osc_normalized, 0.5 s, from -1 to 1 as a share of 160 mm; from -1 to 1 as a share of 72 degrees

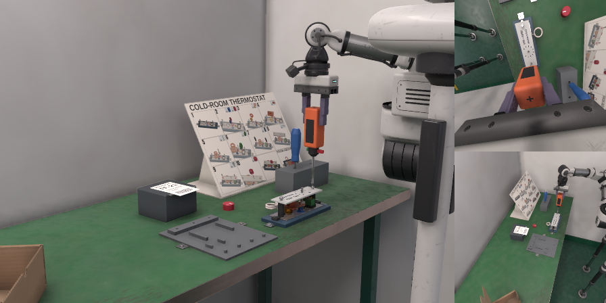R 598 -134 1053, 0 2 -100, 100 6 0, 42. Base. Camera -295 1022 1284, 71 -67 -21, -68 -73 -1

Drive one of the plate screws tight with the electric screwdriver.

[-0.002, -0.004, 0.050, 0.000, 0.000, 0.000, 0.42, 0.000, 0.000, 0.000]
